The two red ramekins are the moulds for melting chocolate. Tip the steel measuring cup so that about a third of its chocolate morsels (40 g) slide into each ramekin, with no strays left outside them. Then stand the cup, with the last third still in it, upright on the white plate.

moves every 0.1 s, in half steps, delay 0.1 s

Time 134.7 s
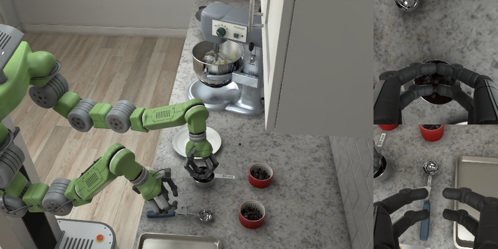C541 R481758447557582501501500400019t519482631i518518631m482518631r482482631e389758456 L506774489508595470409519537000t518506632i518494633m482489631r482510631e432738534

Lt500502498i500499498m500500499r500501499
Lt500509499i500491498m500495499r500506499
Lt500511501i500488499m500493500r500508500
Lt500508500m500494500r500507500
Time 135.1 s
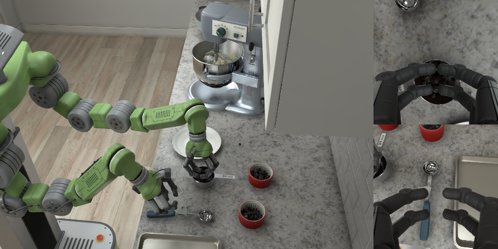C541 R481758447557582501501500400019t519482631i518518631m482518631r482482631e389758456 L506774489508595470409519537011t518514631i518488631m482485630r482515631e432738534

Lr500504500
Lm500499500r500501500
hold
hold
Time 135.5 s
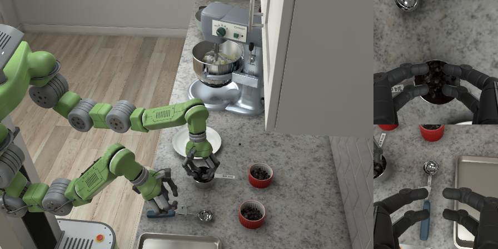C541 R481758447557582501501500400019t519482631i518518631m482518631r482482631e389758456 L506774489508595470409519537020t518518631i518482631m482482631r482518631e432738534

hold
L503484510503504496500
L509468520505510495500
L520462529510518489500
L527468538514526486500
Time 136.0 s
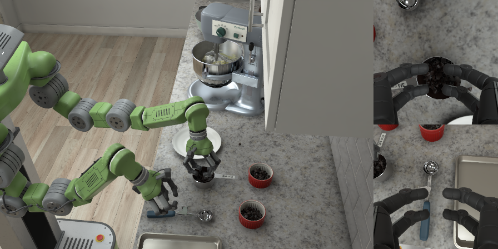C541 R481758447557582501501500400019t519482631i518518631m482518631r482482631e389758456 L508771492509596472411520542020t518518631i518482631m482482631r482518631e434734535

L532476543516530484500
L534482547517530482500
L536488547517530482500
L536492547517530482500
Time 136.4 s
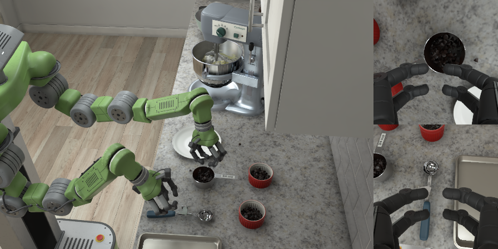C541 R481758447557582501501500400019t519482631i518518631m482518631r482482631e389758456 L515767501515597480425524561020t518518631i518482631m482482631r482518631e436727536

Re502498500 L536494547515530482500e512498512
L536498547515530482500
L536500547517530482500
L538500546517530480500
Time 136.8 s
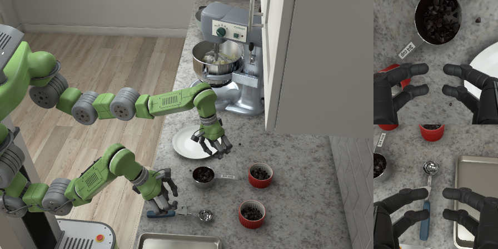C541 R481758447557582501501500400019t519482631i518518631m482518631r482482631e388758456 L524766510523596487443524579020t518518631i518482631m482482631r482518631e438727539

L538504546517530480500
L538506548517530482500
L538508548517530482500
L538510546515530482500
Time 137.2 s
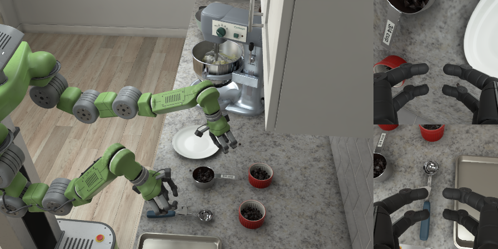C541 R481758447557582501501500400019t519482631i518518631m482518631r482482631e388758456 L532767520533594492465520591020t518518631i518482631m482482631r482518631e439728543

L538516546517530482500
L540516546517530480500
L542518548517530480500
L542522546515530482500
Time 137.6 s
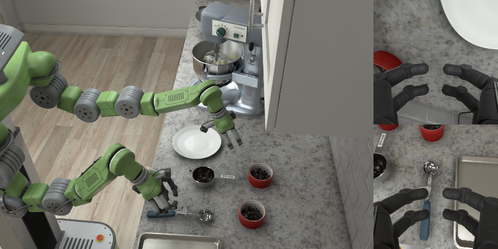C541 R481758447557582500501500400019t519482631i518518631m482518631r482482631e388758456 L541770529543590495487511599020t518518631i518482631m482482631r482518631e440732547

L539522542514528484500
L533522537512524486500
L524516528510518487500
L516512518505512491500
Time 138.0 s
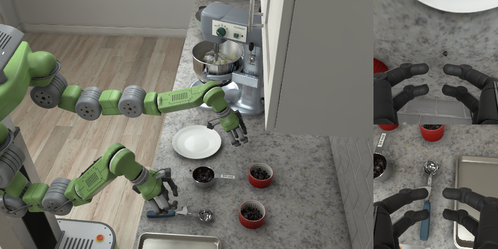C541 R481758447557582500501500400019t519482631i518518631m482518631r482482631e388758456 L550775538551586495507502600020t518518631i518482631m482482631r482518631e442734551

L507506509503506494500
hold
hold
hold
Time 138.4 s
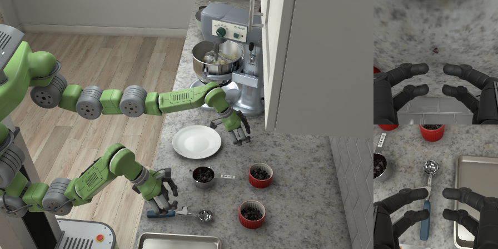C541 R481758447557582500501500400019t519482631i518518631m482518631r482482631e388758456 L552776539553584494511500599020t518518631i518482631m482482631r482518631e442735552

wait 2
L494498499
hold
L494498499
hold
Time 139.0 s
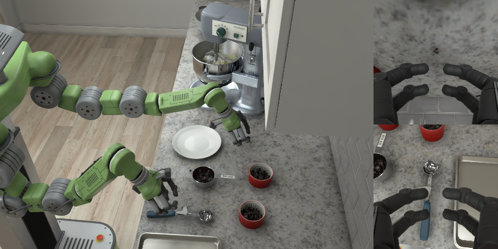C541 R481758447557582500501500400019t519482631i518518631m482518631r482482631e388758456 L552776539553584494511500599020t518518631i518482631m482482631r482518631e442735551

hold
L496516501
L498534502
L498540502
L498528502
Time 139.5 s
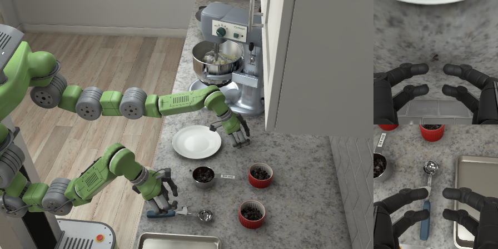C541 R481758447557582500501500400019t519482631i518518631m482518631r482482631e388758456 L552782539553584494511500599020t518518631i518482631m482482631r482518631e442738552

L496518501
L494510501
L494504501
hold
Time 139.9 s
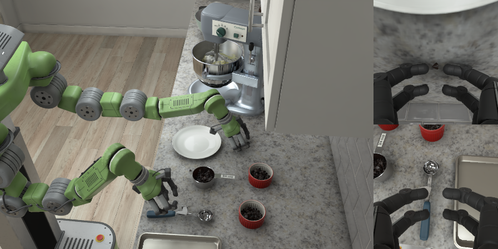C541 R481758447557582500501500400019t519482631i518518631m482518631r482482631e388758456 L552784539554584494511500599020t518517631i518482631m482482631r482518631e442740552

hold
Lt500497500i500503500m500503500r500497500
Lt500495500i500505500m500505500r500495500
Lm500505500r500495500
Lt500497501i500505501m500505500r500495500
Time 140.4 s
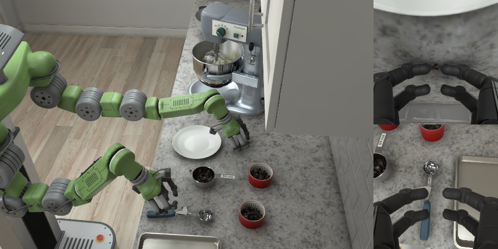C541 R481758447557582500501500400019t519482631i518518631m482518631r482482631e388758456 L552784539553584494511500599011t518513630i518486630m482486631r482514631e442739552

Lt500498501i500504501m500505500r500495500
Lt500497501i500505501m500505500r500495500
Lt500497500i500505500m500505500r500495500
Lt500496500i500506500m500505500r500495500
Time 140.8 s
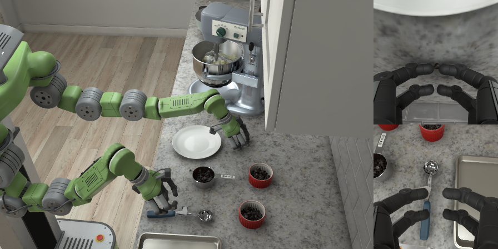C541 R481758447557582500501500400019t519482631i518518631m482518631r482482631e388758456 L552784539554584494511500599005t518511631i518490631m482492631r482508631e442739552

Lt500495500m500505500r500494500
Li500501499m500506499r500494499
Lt500500499m500506499r500494499
Lt500498498i500504497m500504497r500496497
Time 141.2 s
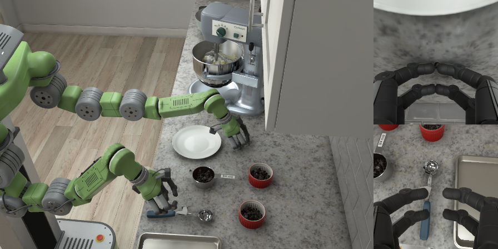C541 R481758447557582500501500400019t519482631i518518631m482518631r482482631e389758456 L552784540554584494511500599003t518509631i518490632m482494633r482506633e442739552

Li500505498
hold
hold
hold
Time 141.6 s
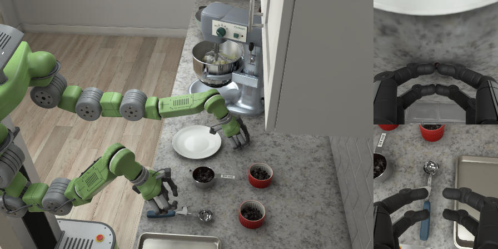C541 R481758447557582500501500400019t519482631i518518631m482518631r482482631e388758456 L552784539554584494511500599003t518509631i518491631m482494631r482506632e442739552

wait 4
L496502499
L496498499
L496494499
L496488499
L496480499
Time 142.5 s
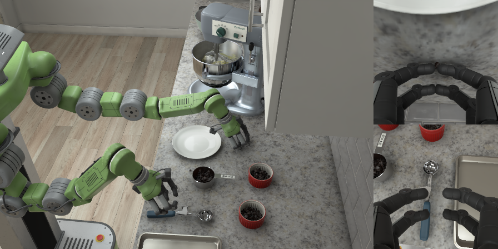C541 R482758447557582500501500400019t519482631i518518631m482518631r482482631e388758456 L552783539553584494511500599002t518509631i518492631m482494631r482506632e442739552

L496476501
L496482501
hold
hold
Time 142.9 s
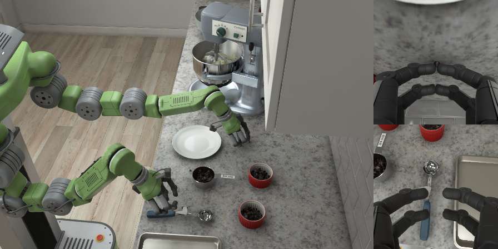C541 R481758447557582500501500400019t519482631i518518631m482518631r482482631e388758456 L552780539553584494511500599001t518509631i518492631m482494631r482506632e442737552

hold
hold
hold
hold
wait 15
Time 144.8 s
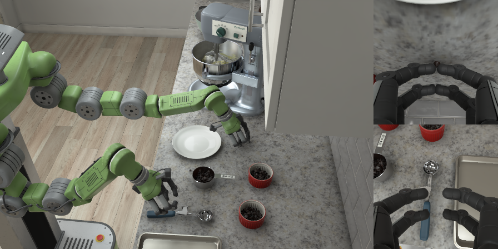C541 R481758447557582500501500400019t519482631i518518631m482518631r482482631e388758456 L552780539553584494511500599001t518509631i518492631m482494631r482506632e442737552

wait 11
L491496495500502500500
L488492488
L481490479500504500500
L474484470500506500500
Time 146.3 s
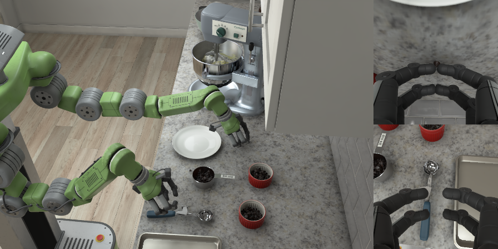C541 R481758447557582500501500400019t519482631i518518631m482518631r482482631e388758456 L551779538553584494512500599001t518509631i518492631m482494631r482506632e441739551

Re512510498 L465482459500508500500e493508491
Re512508498 L461478450500510500500e481514479
R498500500 L454476443500510500500
L448476436500512500500
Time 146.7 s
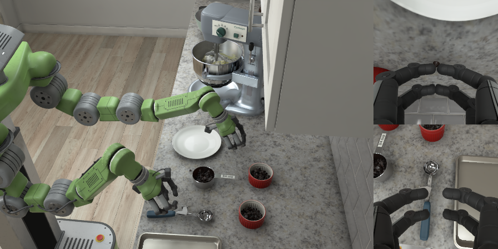C541 R481758447557582500501500400019t519482631i518518631m482518631r482482631e390759456 L544776529553584491518500598001t518509631i518492631m482494631r482506632e436744547

L444476436500512500500
L445480434500514502500
L445482434500514502500
L445484434500512500500
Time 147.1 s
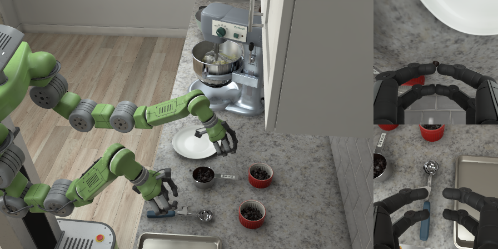C541 R481758447557582500501500400019t519482631i518518631m482518631r482482631e390759456 L534771515552584486527500596001t518509631i518492631m482494631r482506632e431748541

L442488435500512500500
L441490435500514500500
L441496435500514502500
L444504438500512502500
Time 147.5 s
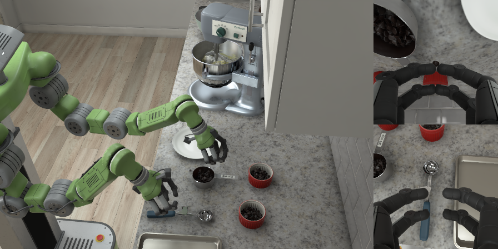C541 R481758447557582501501500400019t519482631i518518631m482518631r482482631e390759456 L522769501551584481535499594001t518509631i518492631m482494631r482506632e425752536

L453512449500510500500
L463518462500508500500
L477520479
L487520490
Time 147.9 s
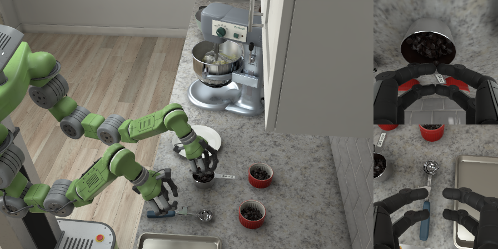C541 R481758447557582501501500400019t519482631i518518631m482518631r482482631e390759456 L514772491549584478541499591001t518509631i518492631m482494631r482506632e421756533

L494514497
L496504499500502500500
hold
L498498502
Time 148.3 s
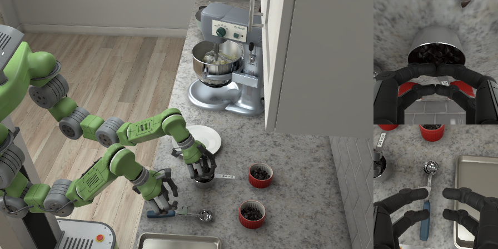C541 R482758447557582501501500400019t519482631i518518631m482518631r482482631e390759456 L513774490549584478542499591001t518509631i518492631m482494631r482506632e420758533

hold
hold
L500500502
L502498502
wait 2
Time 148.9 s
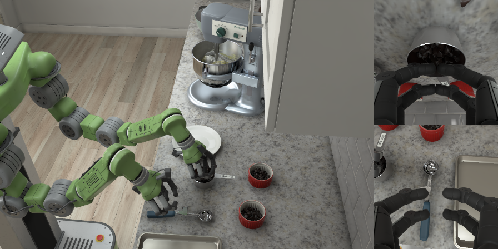C541 R481758447557582501501500400019t519482631i518518631m482518631r482482631e390759456 L513775490549584478542499591001t518509631i518492631m482494631r482506632e420757533

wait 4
Lt500499499m500503498r500497498
Lt500502500i500498500m500498499r500502499
Lt500507500i500493500m500492499r500509499
Lt500508499i500490499m500489499r500511499
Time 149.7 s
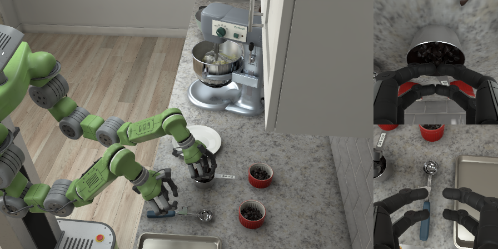C541 R481758447557582501501500400019t519482631i518518631m482518631r482482631e390759456 L513774490549584478542499591004t518511631i518491631m482492631r482507631e420757533

Li500492500m500491500
Lt500503500r500505500
hold
hold
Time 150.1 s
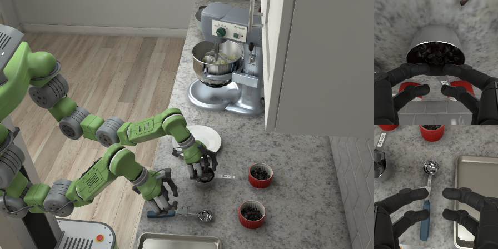C541 R481758447557582501501500400019t519482631i518518631m482518631r482482631e390759456 L513774490549584478542499591020t518518630i518482631m482483631r482517630e420757533

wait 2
Rt500499501i500501501m500501501r500499501
Rt500489509i500511509m500510509r500490509
Rt500472516i500530517m500530517r500470517
Rt500459514i500546514m500545514r500455514
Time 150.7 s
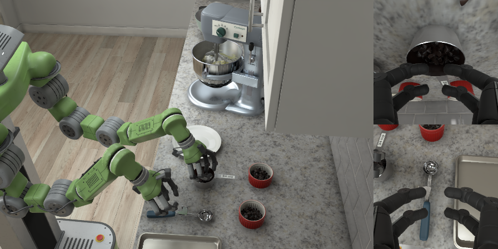C541 R481758447557582501501500400045t519469642i518530641m482530641r482470641e390759456 L513774490549584478542499591020t518518631i518482631m482482631r482518631e420757533

Rt500460505i500540506m500539506r500460506
Rt500472499i500527499m500527499r500473499
Rr500487498
hold
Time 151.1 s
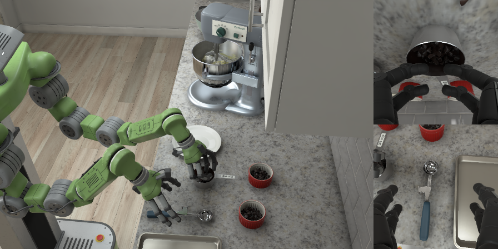C541 R481758447557582501501500400126t519427647i518572647m482572647r482428647e390759456 L513774490549584478542499591020t518518631i518482631m482482631r482518631e420757533

hold
hold
R499498504t499509500i500496500m500495500r500504500 L495480509500498500500
R501498508t499513500i500490500m500490500r500510500 L489462523500496500500
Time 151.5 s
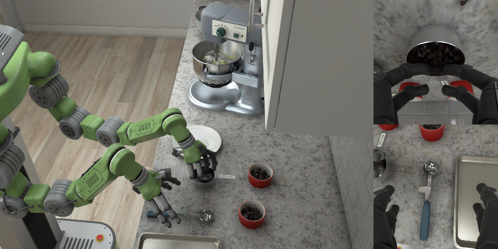C541 R482758447557582501501500400126t519429647i518572647m482572647r482428647e390759456 L513774491549585478542499591020t518518631i518482631m482482631r482518631e420757533

R502498512t500512500i500489500m500488500r500511500 L479452546498490500500
R506498515t500508500i500489500m500489500r500510500 L472456569498486500500
R509496521500498502500t500506500i500496500m500496500r500509500 L466464586500484500500
R512496530i500496500m500496500r500503500 L462472596500482500500
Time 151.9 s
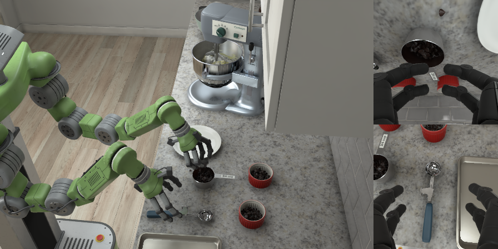C541 R483758450557582501502500400101t518443647i518559647m482559647r482441647e391758457 L508765503551584481534500594020t518518631i518482631m482482631r482518631e418757538

R517498539500496502500t500497500i500496500m500497500r500503500 L462482600502480500500
R522500546t500499500 L461486602502478500500
R524498548500496500500t500498500i500499500r500501500 L459490601502478500500e464512539
R524500548500496502500t500504500i500494500m500493500r500507500 L459492601500480500500e466512542
